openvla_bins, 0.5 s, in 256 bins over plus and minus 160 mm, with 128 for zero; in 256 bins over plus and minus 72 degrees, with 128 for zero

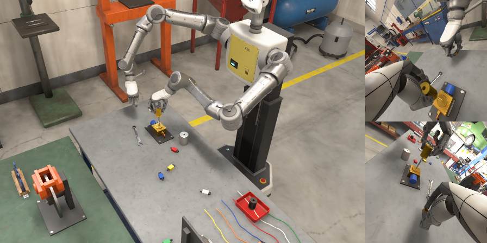R -284 -101 2043, -2 77 63, 19 63 -76, 0, tips 18 40 122, 19 63 124, 7 49 68, -12 47 60. L -133 -63 1862, -3 77 64, 100 -3 8, 26, tips 15 -29 134, 25 -72 136, 7 -71 135, -12 -47 60. Base. Camera 1299, 3 -77 -63

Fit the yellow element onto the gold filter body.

128 128 128 128 128 128 0 128 128 128 128 128 128 128 128 128 128 128 128 132 131 131 128 128 128 28 128 128 128 128 128 128 128 128 128 128 128 128 128 128 128
